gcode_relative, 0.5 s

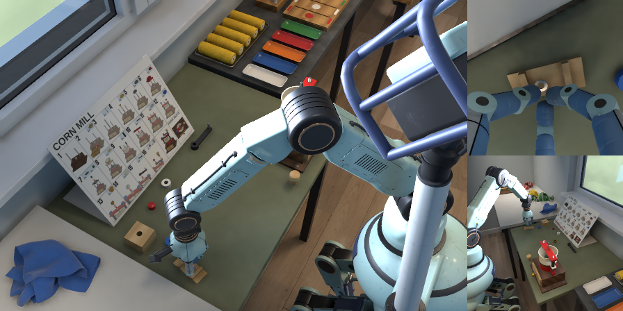R 395 331 43, -1 0 -100, 56 -83 0, 6, tips 0 -14 145, 8 5 145, -8 5 145. Base. Camera 20 762 1190, 31 -54 -78, -86 -50 0

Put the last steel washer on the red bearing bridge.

G91 G1 X0.1 Y-0.3 Z-22.1 A0.0 B0.0 C0.0 S11.3
